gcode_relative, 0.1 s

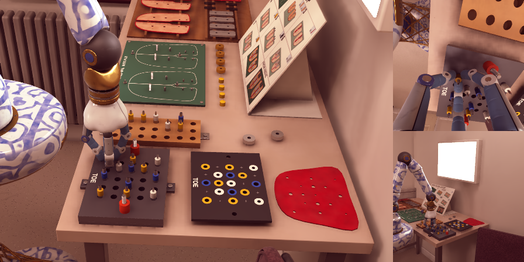R 346 -60 36, 0 0 -100, 96 -29 0, 12, tips 0 -14 146, 12 7 146, -12 6 146. Base. Camera 513 -882 702, 1 81 -58, 100 1 4

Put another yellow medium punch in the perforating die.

G91 G1 X0.0 Y0.0 Z0.0 A0.0 B0.0 C0.0 S13.1
